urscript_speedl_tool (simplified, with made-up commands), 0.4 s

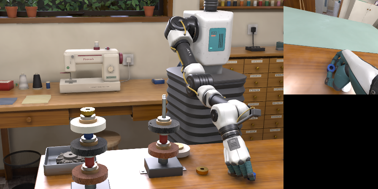R 347 548 1059, 40 91 -7, -17 0 -99, 10, tips 18 29 106, 18 65 108, 6 43 68, -10 40 60, -21 40 54. Base. Camera 551, 0 25 97, 100 0 0

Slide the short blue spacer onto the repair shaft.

speedl(in_tool([0.039, 0.000, -0.100, 0.00, 0.00, 0.00]), a=5)
rq_move(255)
set_thumb([0.000, 0.000, 0.000])
set_index([0.000, 0.000, 0.000])
set_middle([0.000, 0.000, -0.008])
set_ring([0.000, 0.002, -0.004])
set_little([-0.001, 0.003, -0.006])
set_base([0.000, 0.000, 0.000])
